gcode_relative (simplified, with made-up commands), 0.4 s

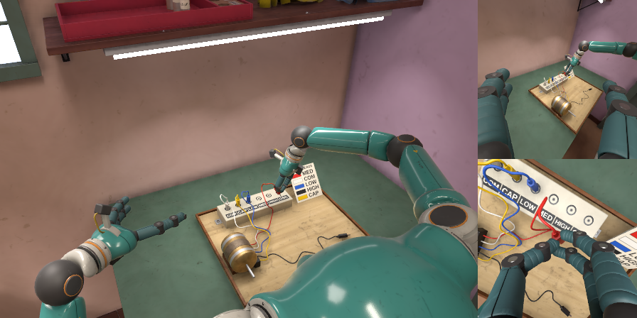R 613 -207 131, 20 17 -96, 54 -84 -4, 0, tips 0 -6 143, 12 11 147, -12 -1 143. L 377 277 412, 61 -77 -16, -76 -63 14, 126, tips 0 75 145, 12 -74 147, -12 -74 147. Base. Camera -230 357 951, 74 -36 -57, -44 -90 0

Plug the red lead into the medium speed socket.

T1 G91 G1 X14.2 Y25.6 Z-6.4 A13.3 B-4.1 C-6.1 S0.3
